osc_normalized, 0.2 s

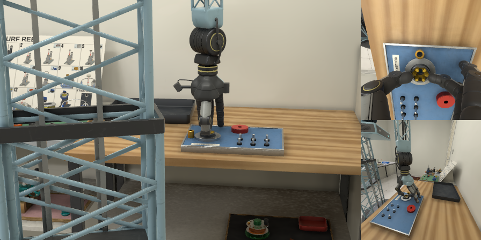R 434 -397 41, -1 -1 -100, 94 -34 0, 33, tips 0 -30 158, 30 100 174, 0 26 160, -30 101 174. Camera -1277 19 580, 94 -18 -28, -19 -98 -1

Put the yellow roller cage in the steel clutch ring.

[0.000, -0.001, 0.007, 0.000, 0.000, 0.000, 0.55, 0.000, 0.000, 0.000, 0.000, 0.000, 0.000, 0.000, 0.006, 0.000, 0.000, 0.000, 0.000]
